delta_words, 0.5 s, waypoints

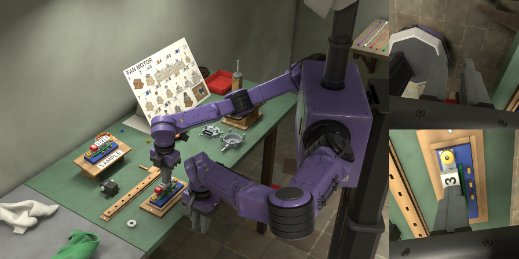R -107 1021 1232, 0 100 0, 82 0 -57, 0. L 6 975 965, 0 100 0, -82 0 57, 22. Base. Camera 1916, -1 55 83, 100 1 0

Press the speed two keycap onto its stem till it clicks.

R down 15 away 2 tipaway 0 L away 1 B500500500
